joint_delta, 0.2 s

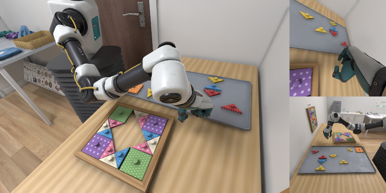R joints 53 44 76 66 -96 -42, 579 -464 70, -1 0 -100, 76 65 0, 11, tips 17 28 106, 18 65 108, 7 43 74, -10 40 66, -22 39 59. Torso joints 191. Base. Camera 509 -783 440, -17 74 -65, 99 13 -11

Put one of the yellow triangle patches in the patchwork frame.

R512420530374527613501t499499500i500500500m500500500r500500500l500500500 B500500500
